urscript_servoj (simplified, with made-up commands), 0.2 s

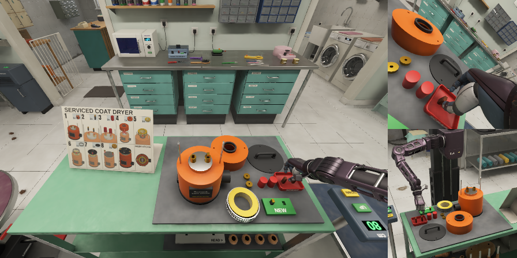R joints 88 81 -122 98 52 -26 48, 451 -420 90, 0 0 -100, 100 -7 0, 13, tips 13 21 104, 13 58 105, 5 36 61, -8 34 55, -18 33 49. Torso joints 742. Base. Camera 134 -10 651, 75 -6 -66, -8 -100 0
servoj([1.5334, 1.4207, -2.1239, 1.7103, 0.9023, -0.4489, 0.8386])
rq_move(214)
set_thumb([0.013, 0.021, 0.104])
set_index([0.013, 0.058, 0.105])
set_middle([0.005, 0.036, 0.061])
set_ring([-0.008, 0.034, 0.055])
set_little([-0.018, 0.033, 0.049])
set_torso([0.742])
set_base([0.000, 0.000, 0.0000])

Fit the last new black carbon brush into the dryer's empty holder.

servoj([1.4933, 1.4976, -2.0884, 1.9334, 0.6588, -0.5662, 1.0699])
set_thumb([0.013, 0.020, 0.104])
set_middle([0.005, 0.037, 0.062])
set_little([-0.017, 0.033, 0.049])
set_base([0.000, 0.000, -0.0003])
